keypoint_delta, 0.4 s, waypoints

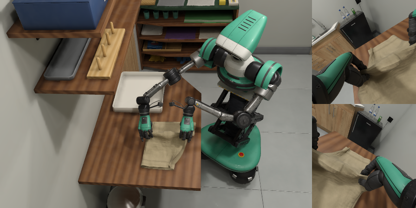R -137 1459 1167, 15 98 -9, -11 -7 -99, 5, tips 16 30 124, 21 47 124, 4 52 123, -12 48 120, -28 88 109. L 45 1458 1151, -16 98 -6, 10 7 99, 4, tips 17 -32 123, 22 -48 125, 4 -53 122, -13 -48 122, -27 -85 110. Base. Camera 1552, -5 71 70, 100 7 0

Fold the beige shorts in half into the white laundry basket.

R500497500499501495500501505t503530488i498484492m501496498r500499499l501500500 L500498500499499495500499504t502473489i497518491m500502499r501500499l500500500 B500500500
